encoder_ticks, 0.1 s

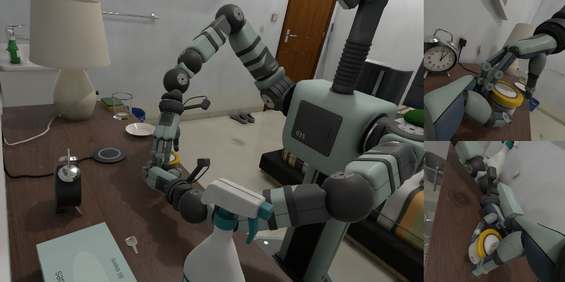R joints 146 24 20 104 3 -23 -46, 524 -135 897, -9 4 -100, 72 69 -4, 81, tips 13 -10 104, 18 87 105, 3 88 105, -9 87 103. L joints 87 13 62 64 -22 -36 -8, 534 -137 865, -58 -77 -27, -79 61 -8, 55, tips 13 -6 104, 17 -74 105, 3 -73 105, -11 -71 102. Torso joints 591. Camera 837 438 1281, -55 -71 -44, -82 55 14
3705,2317,2273,3233,2082,1783,1527,81,13,-10,104,18,87,105,3,88,105,-9,87,103,3043,2190,2754,2773,1799,1639,1954,55,13,-6,104,17,-74,105,3,-73,105,-11,-71,102,591

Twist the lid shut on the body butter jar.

3703,2316,2274,3230,2081,1783,1527,81,13,-10,103,17,86,105,4,88,105,-10,96,100,3045,2190,2753,2778,1799,1642,1952,40,16,-52,89,17,-44,100,3,-57,102,-9,-66,102,591
